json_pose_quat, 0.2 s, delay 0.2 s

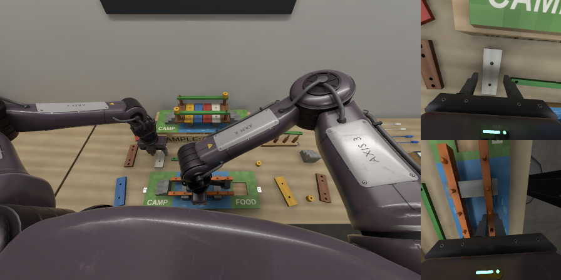R 255 66 66, 0 0 -100, -99 -14 0, 13. L 421 307 38, 0 0 -100, 13 -99 0, 58. Base. Head 8 56. Camera 125 12 656, 55 7 -83, 13 -99 0
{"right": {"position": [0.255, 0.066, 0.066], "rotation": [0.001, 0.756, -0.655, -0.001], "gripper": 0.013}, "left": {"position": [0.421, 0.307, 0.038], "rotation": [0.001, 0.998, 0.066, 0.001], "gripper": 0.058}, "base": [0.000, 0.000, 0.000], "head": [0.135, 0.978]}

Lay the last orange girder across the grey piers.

{"right": {"rotation": [0.002, 0.756, -0.655, 0.000], "gripper": 0.024}, "left": {"position": [0.420, 0.307, 0.016], "rotation": [0.001, 0.998, 0.066, -0.001], "gripper": 0.018}}
